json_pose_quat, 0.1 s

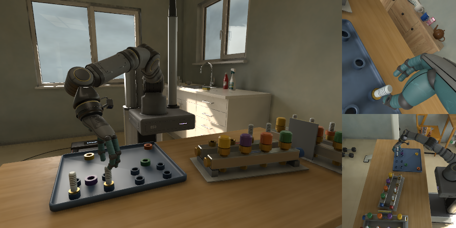R 562 -289 88, 0 0 -100, 94 35 0, 39, tips 13 13 105, 20 65 105, 5 65 105. Base. Camera 1050 -328 307, -90 39 -21, 39 92 0
{"arm": {"position": [0.562, -0.289, 0.088], "rotation": [0.001, -0.572, -0.820, -0.001], "gripper": 0.039, "thumb": [0.013, 0.013, 0.105], "index": [0.020, 0.065, 0.105], "middle": [0.005, 0.065, 0.105]}, "base": [0.000, 0.000, 0.000]}

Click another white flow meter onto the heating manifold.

{"arm": {"thumb": [0.013, 0.014, 0.105]}}
